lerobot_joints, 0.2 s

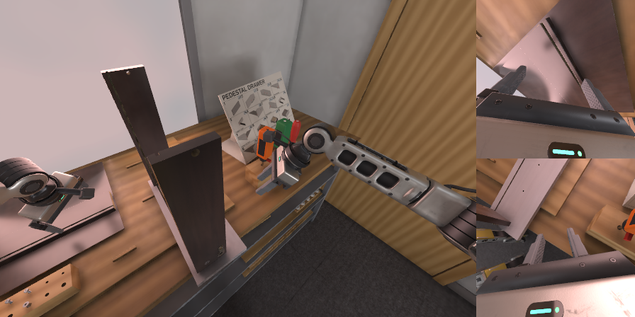R joints 47 42 -52 101 78 -72 -32, 468 -112 131, 13 53 -84, 97 -24 0, 44. L joints 62 71 -81 98 56 -66 -69, 467 434 87, 30 23 -93, -93 27 -23, 110. Torso joints 479. Base. Camera 124 -8 540, 75 -8 -66, -10 -99 0
{"right_j1.pos": 46.7, "right_j2.pos": 42.4, "right_j3.pos": -51.8, "right_j4.pos": 100.8, "right_j5.pos": 77.9, "right_j6.pos": -71.8, "right_j7.pos": -32.0, "right_grip.pos": 40, "left_j1.pos": 62.0, "left_j2.pos": 71.4, "left_j3.pos": -80.8, "left_j4.pos": 98.5, "left_j5.pos": 56.3, "left_j6.pos": -66.4, "left_j7.pos": -68.5, "left_grip.pos": 100, "t1.pos": 479.3, "forward.pos": 0.0, "left.pos": 0.0, "turn_left.pos": 0.0}

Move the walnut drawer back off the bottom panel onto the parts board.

{"right_j1.pos": 46.7, "right_j2.pos": 42.4, "right_j3.pos": -51.8, "right_j4.pos": 100.7, "right_j5.pos": 77.9, "right_j6.pos": -71.8, "right_j7.pos": -32.0, "right_grip.pos": 40, "left_j1.pos": 62.3, "left_j2.pos": 69.2, "left_j3.pos": -78.7, "left_j4.pos": 93.8, "left_j5.pos": 63.9, "left_j6.pos": -66.4, "left_j7.pos": -67.7, "left_grip.pos": 100, "t1.pos": 479.3, "forward.pos": 0.0, "left.pos": 0.0, "turn_left.pos": 0.0}
